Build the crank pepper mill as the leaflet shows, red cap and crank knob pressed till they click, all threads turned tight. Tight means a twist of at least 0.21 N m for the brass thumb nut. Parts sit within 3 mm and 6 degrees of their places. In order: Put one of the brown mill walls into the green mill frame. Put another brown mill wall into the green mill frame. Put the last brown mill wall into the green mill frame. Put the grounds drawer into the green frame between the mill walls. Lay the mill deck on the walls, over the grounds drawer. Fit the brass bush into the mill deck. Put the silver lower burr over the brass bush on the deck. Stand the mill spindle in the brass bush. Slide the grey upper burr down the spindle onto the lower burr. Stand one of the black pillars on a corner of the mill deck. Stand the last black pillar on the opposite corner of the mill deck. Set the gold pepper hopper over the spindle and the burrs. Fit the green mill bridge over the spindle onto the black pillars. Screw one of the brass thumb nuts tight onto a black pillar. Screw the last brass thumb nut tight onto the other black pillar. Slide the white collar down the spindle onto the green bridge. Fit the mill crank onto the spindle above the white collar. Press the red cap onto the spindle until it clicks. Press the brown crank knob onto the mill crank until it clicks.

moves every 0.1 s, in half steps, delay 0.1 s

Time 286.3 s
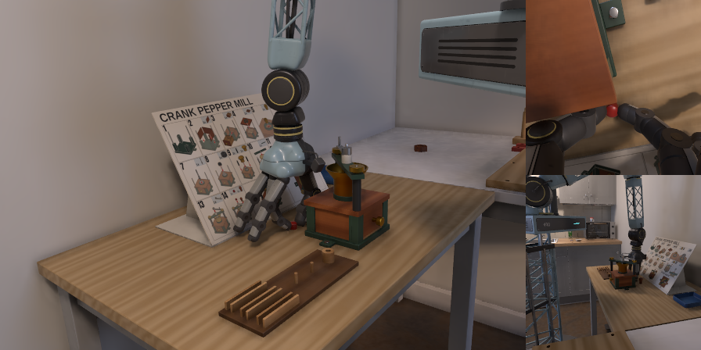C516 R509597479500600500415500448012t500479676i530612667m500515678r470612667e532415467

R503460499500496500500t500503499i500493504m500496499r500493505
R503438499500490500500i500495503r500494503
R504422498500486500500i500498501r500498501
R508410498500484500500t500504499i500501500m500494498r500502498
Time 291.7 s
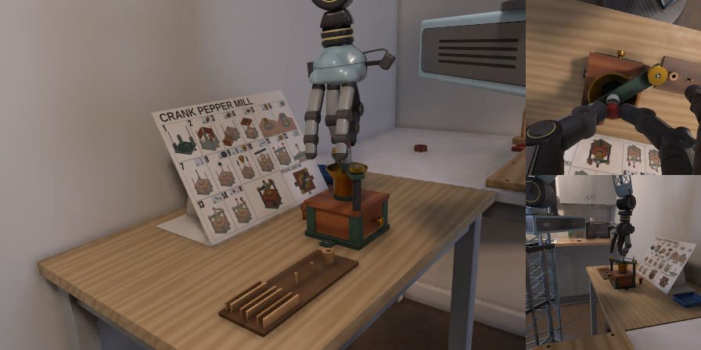C516 R536552471507600498448502415013t500480675i530595676m500516677r470595676e571375457

R500478500m500500499
R496464507500504500500t500498500m500502499
R478464526500510500500t500493500i500510495m500508500r500510495
R458478549498516499500t500489501i500517491m500512501r500517491
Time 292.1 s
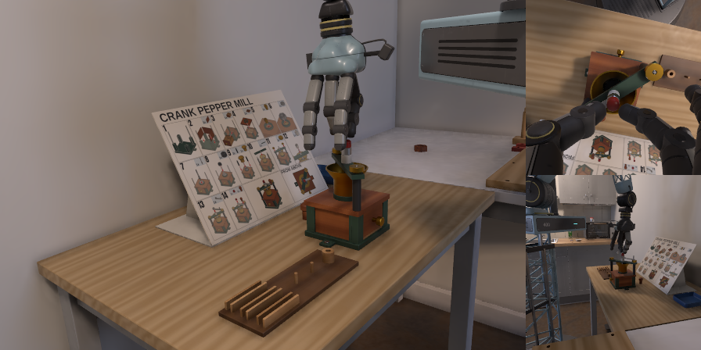C516 R536547472507600498446502416016t500478675i530595676m500517677r470595676e574373455

R439508565497520498500t500486501i500517490m500514501r500517491
R436536570497524498500t500490501i500516489r500516489
R446562563497528498500i500514489r500514489
R457580550498528499500i500511491m500503500r500511491
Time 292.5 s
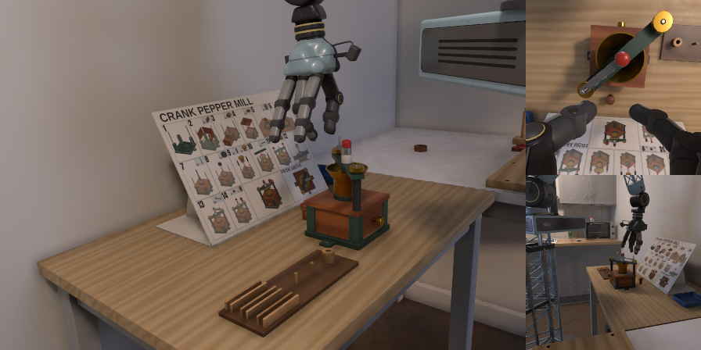C516 R524550485508600494433501425042t500466676i530614665m500531678r470614665e571379462

R468594537498528499500i500507494
R478600526498528499500i500504497r500504497
R486596517498522499500
R492586509499518502500
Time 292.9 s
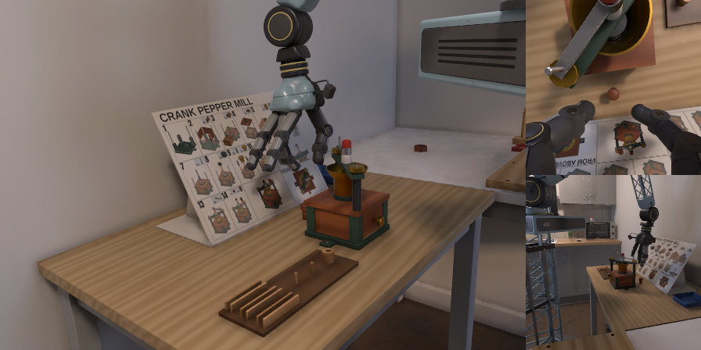C516 R518570492509599490420501441045t500465676i530624657m500533678r470624657e560396475

R498570503501514503500
R502554501502510501500
R500530500500504500500
hold
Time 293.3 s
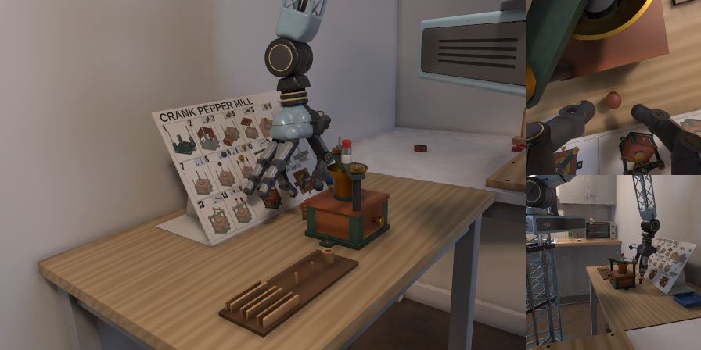C516 R517583493508599489415501448045t500465676i530625657m500533678r470625657e554408481

hold
hold
R501512498t500502500m500499500e489508498
R501528498t500505500m500496500
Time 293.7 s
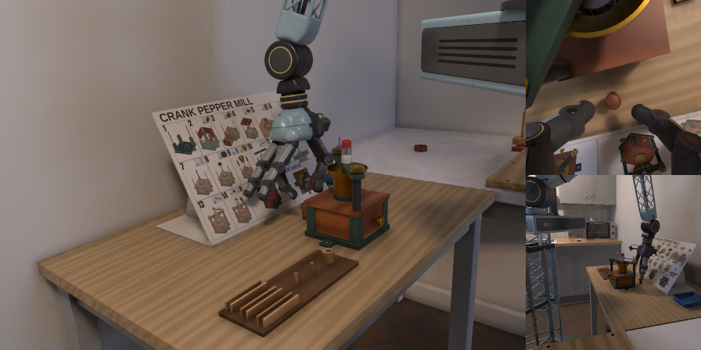C516 R517584493507599488415500448045t500465676i530625657m500533678r470625657e554409481

R501536498
R502532501t500505500m500496500
R503524499t500505500m500496500
R500516500t500505500m500496500
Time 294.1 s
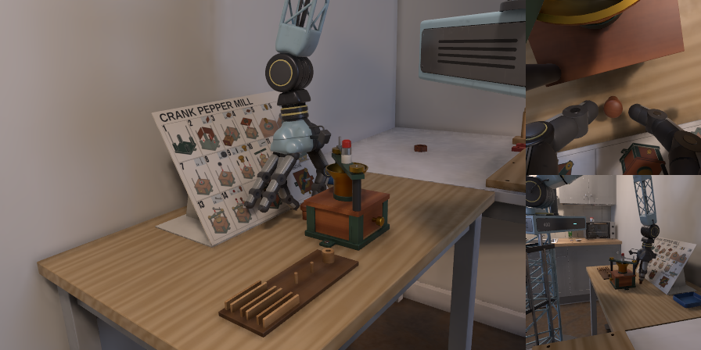C516 R517591493507599488415500448037t500470676i530625657m500529678r470625657e551414483

Rt500505500m500496500
Rt500505500m500496500
Rt500505500m500496500
Rt500505500m500496500
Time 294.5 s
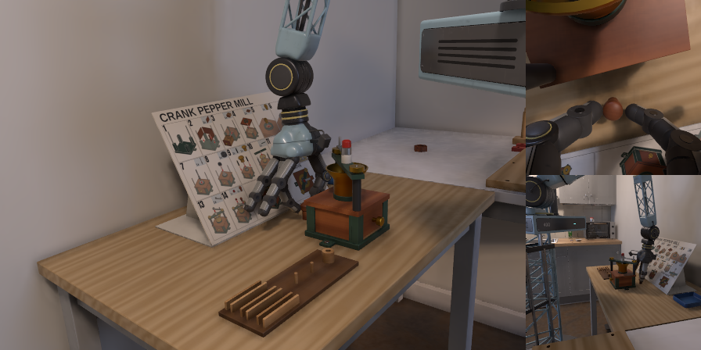C516 R517592493507599489415500448025t500476676i530625657m500524678r470625657e550415483

Rt500505500m500496500
Rt500502500m500496500
Rt500503498i500499501m500495498r500499501
Rt500507497i500493506m500488496r500493506
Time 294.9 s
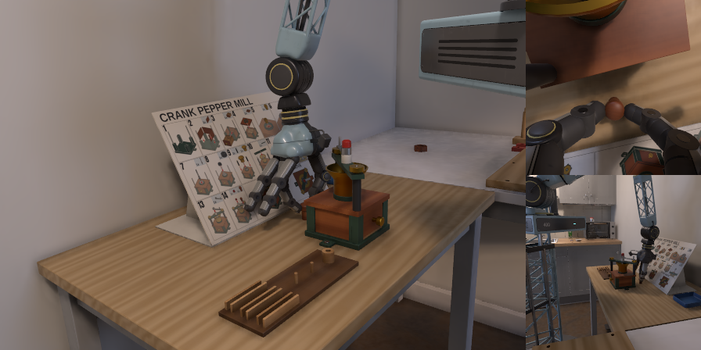C516 R517592493507599489415500448021t500478676i530625657m500522678r470625657e550415483

R500496500t500511495m500483493
R501478498t500511496i500492506r500493506
R503456499499500502500t500511496i500492506r500492506
R503432499499502502500i500492506m500484494r500492506
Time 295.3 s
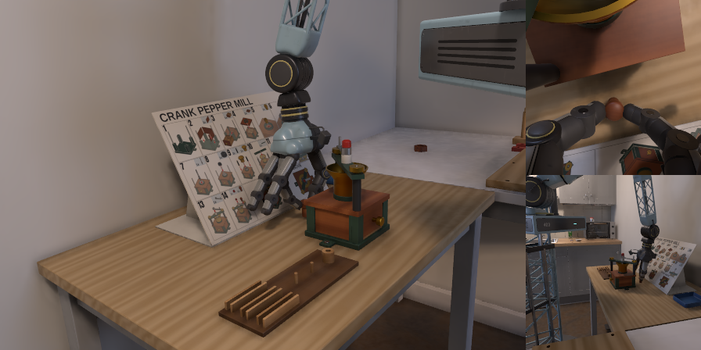C516 R517589493507599489415500448019t500479675i530617663m500521677r470618663e550414483

R504414501i500492505r500492506
R508402498498502499500i500492505r500492505
R512396496496504499500i500492505r500492505
R518394498i500492505
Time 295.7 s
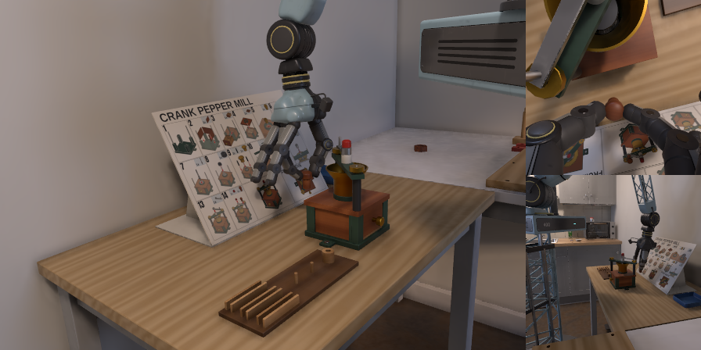C516 R518571493506599488414499449019t500479675i530607670m500521677r470608670e559401478

R526398498497504501500i500492505r500493504
R535404494498504499500
R546412492497504498500
R554434491
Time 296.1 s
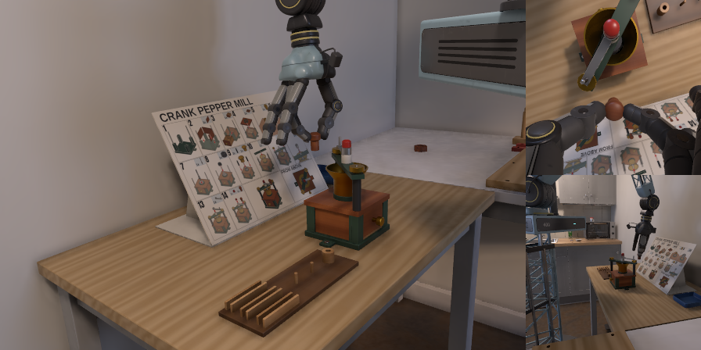C516 R524550492506599487413499451019t500479675i530599675m500521677r470601674e572385470

R556456492i500499500r500498501
R549482492
R535496494
R518502498498502499500i500497501r500498500e503498499
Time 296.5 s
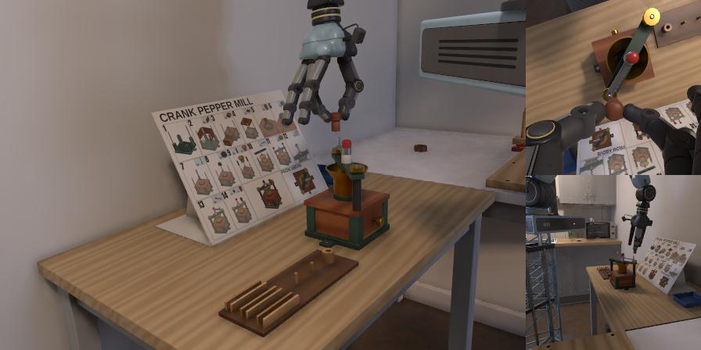C516 R535542490506599486412498452019t500479675i530598675m500521677r470599675e582376464

R507502500e497500501
R501502498498500499500e497502501
Rr500498501e499502502
hold
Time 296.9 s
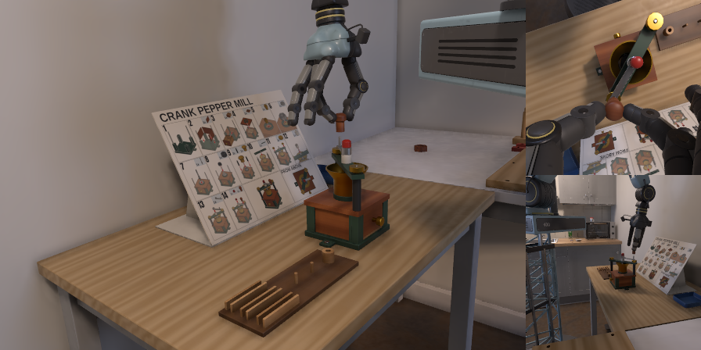C516 R536542490506599485412498453019t500479675i530595676m500521677r470597675e583376464

hold
hold
R499504502498500503500
R501508503497500505500
R501512503
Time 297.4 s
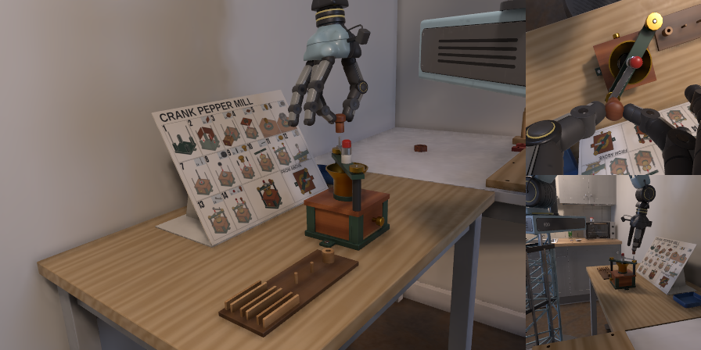C516 R536543490505599483412496453019t500479675i530595676m500521677r470595676e584377466

R500510500
R498510499
R500510500
R500510500
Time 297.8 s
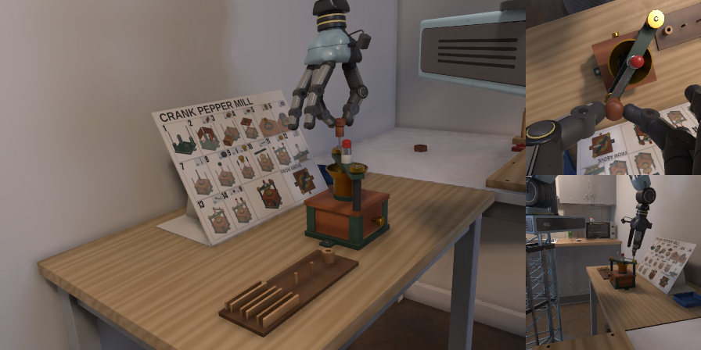C516 R536545490504598483412496453019t500479675i530595676m500521677r470595676e583378467

R501510498
R501510498
R501510498
R500510500
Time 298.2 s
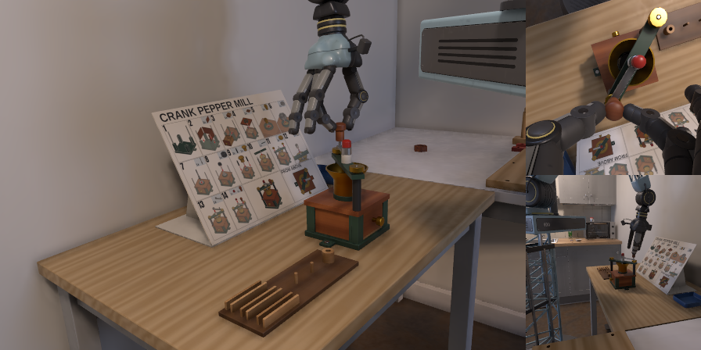C516 R536548490504598483412496453019t500479675i530595676m500521677r470595676e582380469

R500510500
R500510500
R500510500
hold
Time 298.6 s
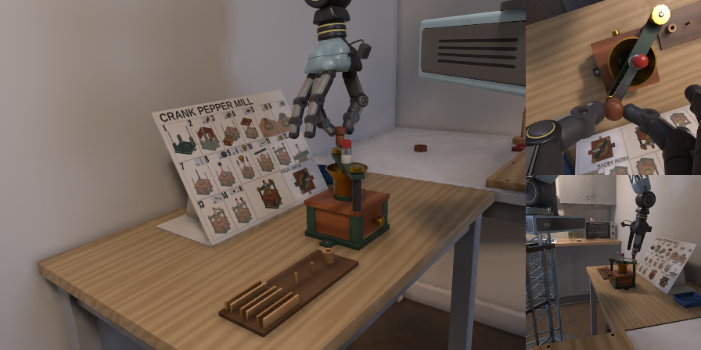C516 R536549490504598483412496453019t500479675i530595676m500521677r470595676e582381470

R500500500
hold
hold
hold
hold
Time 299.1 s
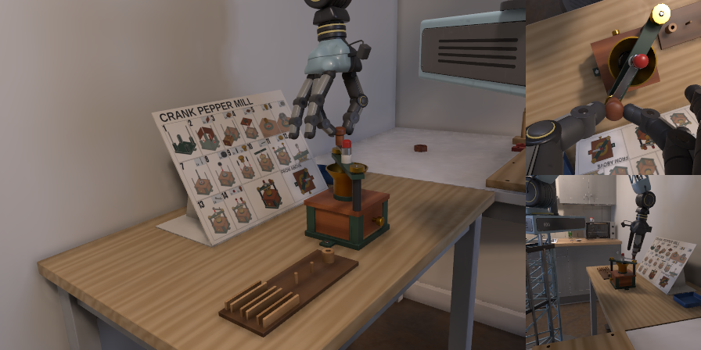C516 R536549490504599483412496453019t500479675i530595676m500521677r470595676e581381470

hold
R501502498
Rt500517494i500502499m500474489r500502499
R501506498t500525489m500463481
R499510497i500501500m500462480r500501499
R499512497i500499500r500499500
